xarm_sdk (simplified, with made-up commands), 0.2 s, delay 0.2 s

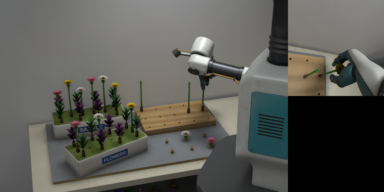R 386 -631 153, -5 -2 -100, 18 -98 1, 23, tips 15 28 124, 24 66 125, 7 66 125, -10 40 66, -21 39 60. Base. Camera -162 1010 989, 40 -80 -46, -90 -43 -2
arm.set_servo_cartesian([386.4, -630.9, 153.1, 179.2, 3.0, 10.4])
arm.set_gripper_position(208)
arm.move_thumb(15.2, 27.7, 124.4)
arm.move_index(23.8, 66.3, 125.0)
arm.move_middle(6.6, 66.1, 125.1)
arm.move_ring(-9.6, 40.3, 66.3)
arm.move_little(-21.1, 38.9, 59.9)
base.move(0.0, 0.0, 0.0)

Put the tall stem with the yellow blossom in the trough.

arm.set_servo_cartesian([386.2, -631.2, 153.3, 179.1, 3.1, 10.4])
arm.set_gripper_position(158)
arm.move_thumb(15.2, 32.7, 124.4)
arm.move_index(23.8, 62.3, 125.0)
arm.move_middle(6.6, 61.1, 125.1)
arm.move_ring(-9.7, 40.3, 66.4)
arm.move_little(-20.9, 38.9, 60.1)
base.move(0.1, 0.0, 0.0)
